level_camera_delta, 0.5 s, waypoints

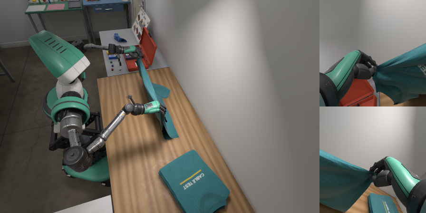R 41 811 693, 55 81 18, 78 -58 24, 0, tips 17 47 121, 25 58 126, 3 55 125, -12 50 122, -28 52 109. L -140 807 1262, 56 81 19, -77 59 -24, 0, tips 20 -50 121, 25 -59 127, 4 -49 123, -12 -49 122, -28 -51 109. Base. Camera 1100, 3 74 67, 100 -4 0

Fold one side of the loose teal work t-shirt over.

R520500506t503527484i495479491m501491495r500500500l500500500 L520500506t501475485i494525489m500505497r500499500 B481500500
